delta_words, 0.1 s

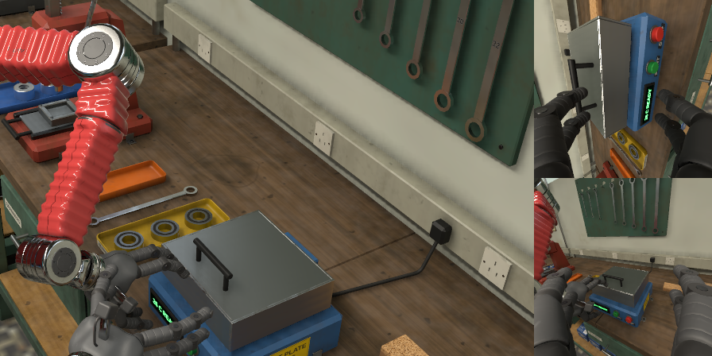R -93 774 825, 44 7 90, 90 6 -44, 126, tips 18 -74 147, 18 74 147, -18 74 147, -18 -74 147. L -111 951 1042, 64 63 45, -52 78 -36, 91, tips 18 53 146, 18 -54 147, -18 -54 147, -18 54 147. Camera 1124, 4 56 83, 100 -8 0

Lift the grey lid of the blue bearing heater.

R right 0 L right 1 down 1 away 2t500500500i500500499m500500499r500500499
